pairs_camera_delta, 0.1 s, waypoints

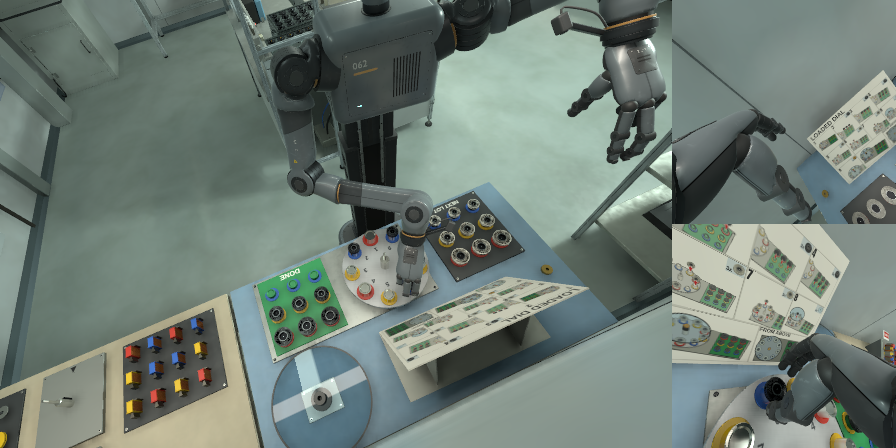R 217 159 911, 14 54 83, -26 83 -49, 49, tips 17 14 124, 26 79 125, 6 79 125, -13 40 67. L 454 -161 560, 14 54 83, -24 -80 55, 96, tips 17 13 122, 29 -106 123, 6 -107 125, -13 -40 67. Base. Camera 932, -14 -54 -83

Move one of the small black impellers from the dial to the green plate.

R: position x=+1 y=+6 z=+11 rotation rx=+0.0 ry=+0.2 rz=+0.2 grip=-12 thumb thumb_x=+0 thumb_y=+6 thumb_z=+0 index index_x=+0 index_y=-7 index_z=+0 middle middle_x=+0 middle_y=-8 middle_z=+0 ring ring_x=+0 ring_y=+0 ring_z=-1 | L: position x=-1 y=+0 z=+0 thumb thumb_x=+0 thumb_y=+0 thumb_z=+0 ring ring_x=+0 ring_y=+0 ring_z=+1 | base forward=+0 left=+0 turn_left=+0.0
